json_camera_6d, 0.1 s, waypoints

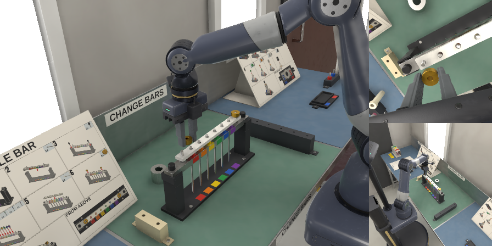R 7 42 964, 5 88 48, 75 -35 56, 27. Base. Camera 712, -6 -88 -47
{"arm": {"position": [0.007, 0.042, 0.964], "rotation": [-0.655, -0.330, 0.680, 0.754, -0.348, 0.557], "gripper": 0.027}, "base": [0.000, 0.000, 0.000]}

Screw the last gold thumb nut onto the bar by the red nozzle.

{"arm": {"position": [-0.006, 0.049, 0.967], "rotation": [-0.685, -0.317, 0.656, 0.727, -0.357, 0.587], "gripper": 0.000}, "base": [0.000, 0.000, 0.000]}
